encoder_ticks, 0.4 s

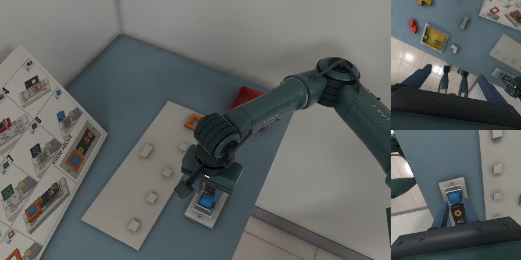R joints 77 63 -74 113 -94 96 -26, 415 -279 66, 0 0 -100, 97 -24 0, 34. L joints 135 11 -119 61 -44 97 -139, 507 89 329, 0 0 -100, 0 -100 0, 110. Torso joints 380. Base. Camera 393 62 739, 10 -59 -80, -98 -22 4
2923,2760,1201,3339,981,3137,1749,34,3579,2178,690,2746,1547,3155,470,110,380,0,0,2048

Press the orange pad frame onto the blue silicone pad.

2919,2821,1218,3212,982,3133,1571,58,3579,2178,689,2746,1547,3155,470,110,380,0,0,2048
